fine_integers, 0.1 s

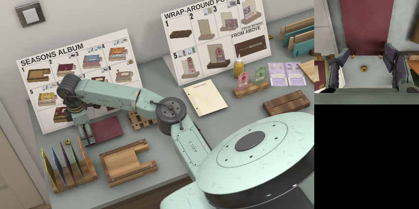R 844 249 38, 0 0 -100, -100 5 0, 82. Base. Camera -224 288 1337, 62 -19 -76, -39 -92 -9
84388,24921,3756,21605,-22774,-40,8196,0,0,0

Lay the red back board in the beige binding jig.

84391,24915,3790,21659,-22733,-38,8194,0,-1,0
